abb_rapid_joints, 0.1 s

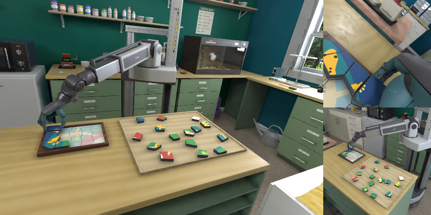R joints 28 76 153 -22 -44 41, 678 -365 37, 5 2 -100, 56 -83 1, 52, tips 15 13 122, 24 81 123, 6 79 123, -8 29 64, -17 31 56. Torso joints 703. Base. Camera 1405 136 490, -92 0 -38, -4 100 9
MoveAbsJ [27.6,76.4,152.5,-22.0,-43.5,41.0], vmax, fine, tool0;
g_MoveTo 51.8;
Set_thumb [15.0,13.3,122.1];
Set_index [23.8,81.4,123.3];
Set_middle [6.5,78.8,123.1];
Set_ring [-7.6,29.1,63.9];
Set_little [-16.9,31.1,56.2];
Set_torso [703.4];
Set_base [0.0,0.0,0.0];

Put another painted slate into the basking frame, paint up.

MoveAbsJ [27.0,75.3,144.3,-26.1,-40.1,44.8], vmax, fine, tool0;
g_MoveTo 36.9;
Set_thumb [15.6,24.0,120.3];
Set_index [23.4,76.3,123.3];
Set_middle [6.3,71.9,121.8];
Set_ring [-7.8,29.4,62.7];
Set_little [-16.1,30.3,57.4];
Set_base [0.1,0.0,0.0];
